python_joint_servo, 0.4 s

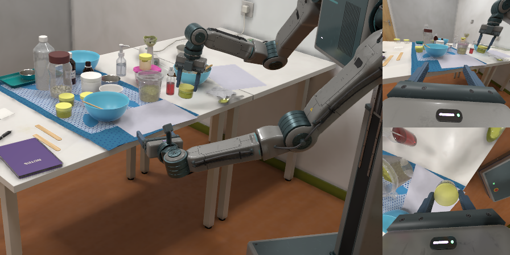R joints 6 38 106 37 -104 127, 492 -446 105, 10 -2 -99, -88 46 -10, 59. L joints 33 -11 41 85 -72 75, 683 -95 88, 17 -99 -1, -99 -17 0, 86. Torso joints 781. Camera 969 1436 873, -23 -87 -44, -97 23 6
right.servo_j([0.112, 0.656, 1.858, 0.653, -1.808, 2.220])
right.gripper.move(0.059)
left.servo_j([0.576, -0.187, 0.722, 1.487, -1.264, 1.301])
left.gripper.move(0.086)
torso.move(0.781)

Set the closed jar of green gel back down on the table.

right.servo_j([0.004, 0.774, 1.781, 0.780, -1.728, 2.196])
right.gripper.move(0.050)
left.servo_j([0.578, -0.186, 0.718, 1.489, -1.265, 1.299])
